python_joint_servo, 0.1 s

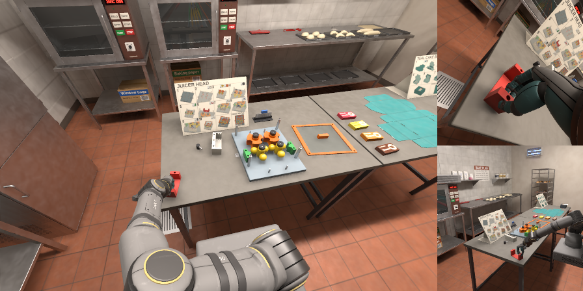R joints -101 55 -62 111 27 24 51, 408 280 47, 0 0 -100, 97 -25 0, 12, tips 13 26 104, 18 50 105, 3 50 105. Torso joints 591. Base. Head -12 47. Camera 17 144 713, 67 -14 -73, -20 -98 0
arm.servo_j([-1.768, 0.961, -1.075, 1.939, 0.469, 0.426, 0.882])
arm.gripper.move(0.012)
arm.move_thumb(0.013, 0.026, 0.104)
arm.move_index(0.018, 0.050, 0.105)
arm.move_middle(0.003, 0.050, 0.105)
torso.move(0.591)
base.move(0.000, 0.000, 0.000)
head.move(-0.202, 0.819)

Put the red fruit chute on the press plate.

arm.servo_j([-1.826, 0.898, -1.158, 1.975, 0.431, 0.475, 0.874])
arm.gripper.move(0.000)
arm.move_thumb(0.014, 0.040, 0.100)
arm.move_index(0.017, 0.041, 0.102)
arm.move_middle(0.003, 0.044, 0.103)
